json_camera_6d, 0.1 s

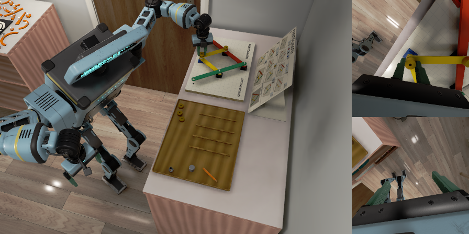R -334 206 1112, 4 59 80, -62 65 -45, 110. L 149 -369 1703, 4 59 80, 99 -14 5, 27. Base. Camera 1239, -4 -59 -80
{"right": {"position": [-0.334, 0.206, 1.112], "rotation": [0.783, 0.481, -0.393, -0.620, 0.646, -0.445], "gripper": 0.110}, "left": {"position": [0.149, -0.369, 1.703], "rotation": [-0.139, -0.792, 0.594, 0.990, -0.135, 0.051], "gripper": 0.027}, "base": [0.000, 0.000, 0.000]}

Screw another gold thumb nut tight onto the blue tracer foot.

{"right": {"position": [-0.334, 0.206, 1.112], "rotation": [0.783, 0.481, -0.393, -0.620, 0.646, -0.445], "gripper": 0.110}, "left": {"position": [0.149, -0.369, 1.705], "rotation": [-0.138, -0.793, 0.593, 0.990, -0.134, 0.052], "gripper": 0.021}, "base": [0.000, 0.000, 0.000]}
